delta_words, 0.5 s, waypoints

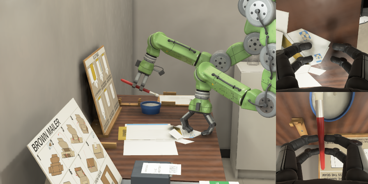R -6 510 2152, -39 92 4, -10 0 -100, 8, tips 18 -13 130, 18 11 130, -18 11 130, -18 -12 130. L 241 615 1795, -12 99 -10, 91 7 -40, 44, tips 18 29 130, 18 -30 130, -18 -30 130, -18 29 130. Base. Camera 617, 0 24 97, 100 0 0

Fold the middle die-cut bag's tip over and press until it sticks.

R left 32 down 48 away 84 tipnear 2 tipright 20 close 8t500508496i500485491m500484491r500517490 L left 1 open 1t500500500i500500500m500500500r500500500 B500500500
